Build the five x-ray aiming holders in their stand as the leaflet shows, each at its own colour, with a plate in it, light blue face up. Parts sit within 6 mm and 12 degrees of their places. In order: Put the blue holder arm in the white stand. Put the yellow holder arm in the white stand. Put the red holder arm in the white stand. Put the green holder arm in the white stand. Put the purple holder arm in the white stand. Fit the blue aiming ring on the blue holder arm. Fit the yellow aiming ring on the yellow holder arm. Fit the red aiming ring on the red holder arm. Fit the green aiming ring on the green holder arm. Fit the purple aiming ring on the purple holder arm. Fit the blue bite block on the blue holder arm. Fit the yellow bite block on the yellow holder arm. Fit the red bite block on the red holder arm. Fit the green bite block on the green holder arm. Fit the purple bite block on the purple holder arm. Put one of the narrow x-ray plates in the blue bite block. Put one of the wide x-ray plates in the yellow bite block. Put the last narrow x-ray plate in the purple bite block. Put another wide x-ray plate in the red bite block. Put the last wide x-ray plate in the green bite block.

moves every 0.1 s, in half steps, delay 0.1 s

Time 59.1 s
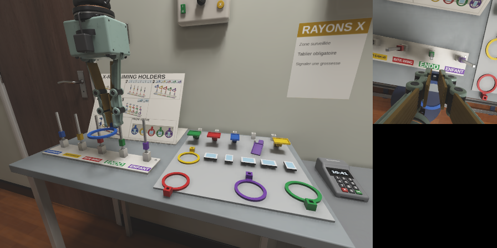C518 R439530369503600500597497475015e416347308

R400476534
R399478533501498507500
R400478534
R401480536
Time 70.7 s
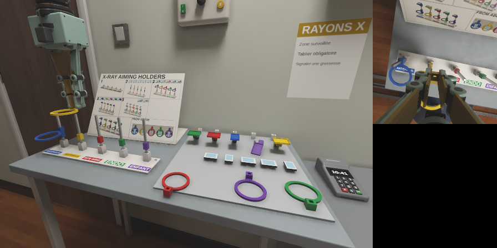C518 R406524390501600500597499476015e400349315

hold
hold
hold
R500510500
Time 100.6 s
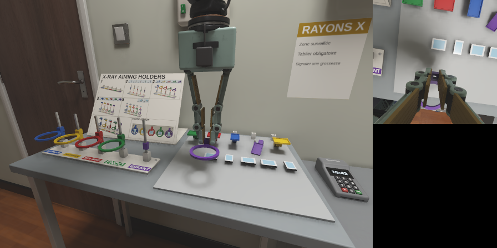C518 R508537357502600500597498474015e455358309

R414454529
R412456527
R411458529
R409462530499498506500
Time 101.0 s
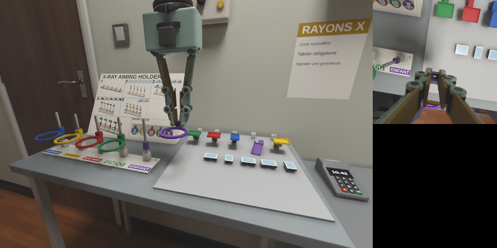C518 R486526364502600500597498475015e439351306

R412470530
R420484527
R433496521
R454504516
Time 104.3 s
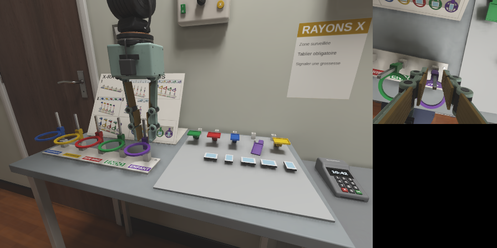C518 R467541370500600502597500476032e436356319

R500426500
R501418502
R504424502
R520448510
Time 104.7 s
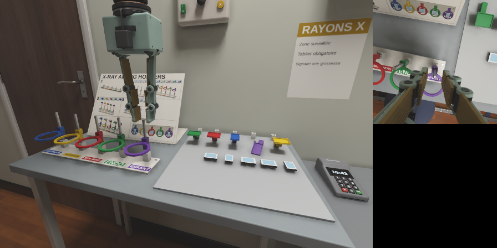C518 R468526371501600502597500476032e428349306

R539478515500500500500
R564508527
R580524531500502500500
R589532537
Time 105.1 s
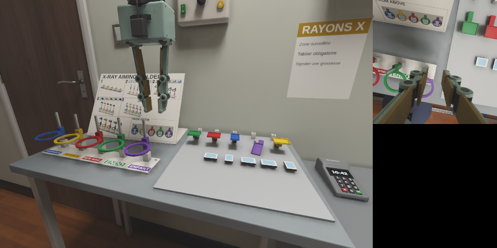C518 R481525376500600502597501476032e435352310

R591532536
R592534537502502496500
R592534537
R592534537504502495500
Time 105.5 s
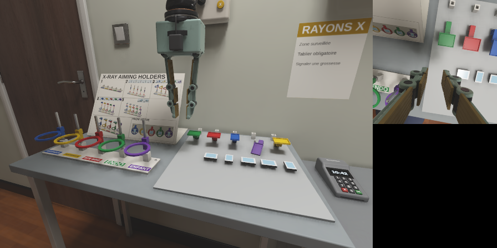C518 R501532384499600502597502475032e450361320

R592534537505502496500
R592534537
R592534537504502495500
R592534537
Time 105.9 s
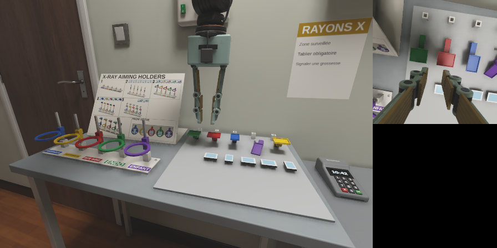C518 R521539392499600503597502474032e464371328

R589536537
R583536535504502495500
R572534528
R554526521
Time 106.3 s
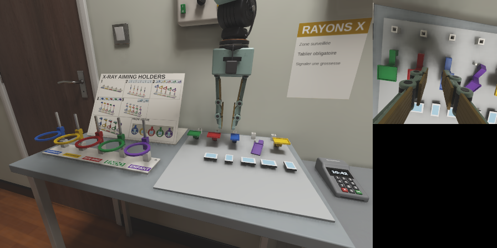C518 R541547399499600504596502473032e477383335

R537518515504500495500
R520510510
R508504504
hold
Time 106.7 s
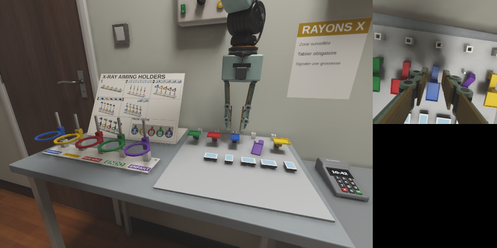C518 R544549401500600505596501473032e480386336

hold
hold
R501518502
R501536504
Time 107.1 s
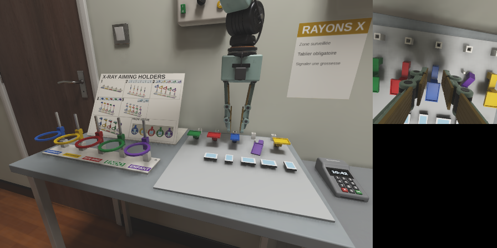C518 R544552401501600505596500473032e480387337

R501546504
R498540501
R501530502
R501520502
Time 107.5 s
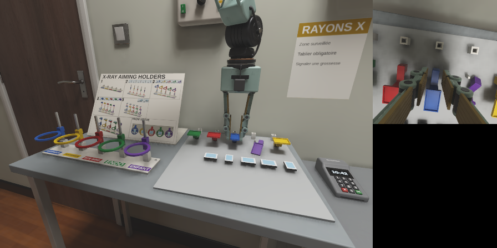C518 R544559402501600505596500473032e483391340

R500508500
hold
hold
R500502500499500498468
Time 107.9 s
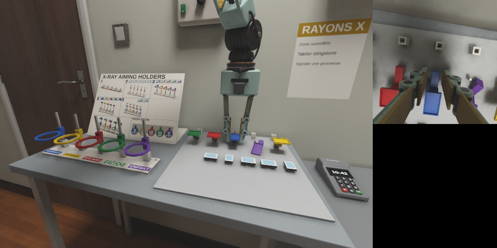C518 R544560402501600505596500473032e484392340

R500502500
R500500500500500500500
hold
hold
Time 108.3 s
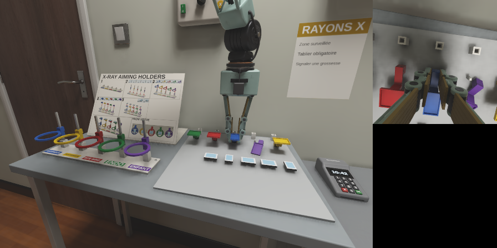C518 R545560402502600505596500473015e484392340

hold
hold
hold
R500482500498500501500
R498464501494500502500
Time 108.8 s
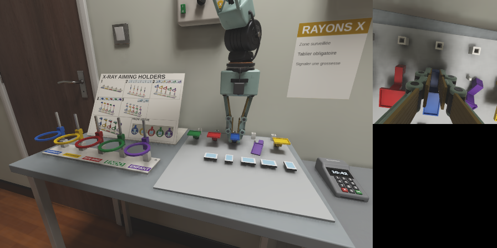C518 R545558402501600504596500473015e483391340

R488450501
R476448501
R452438497
R431436496
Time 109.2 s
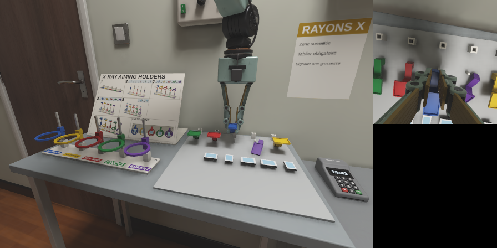C518 R537545401502600503596499473015e476384337

R414442496
R406452497
R401462496
R398466496496498505500
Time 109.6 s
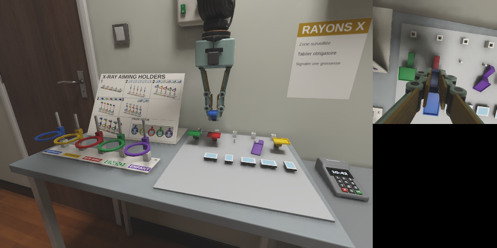C518 R519536401503600503596498473015e460372332

R395472495
R395476495
R395478495
R395476495
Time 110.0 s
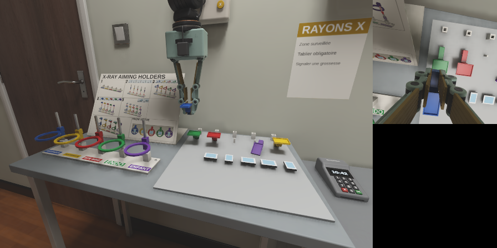C518 R496530400502600502596498474015e446363329

R395476495
R397478494
R397480494
R395480495499498506500
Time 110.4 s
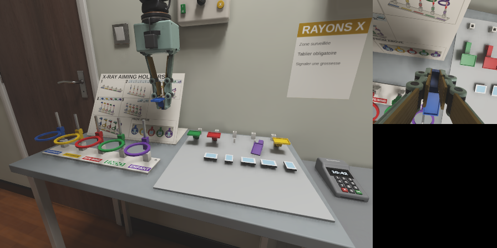C518 R470525399502600502596498474015e432357324

R394482497
R394486497
R392490495
R392492495
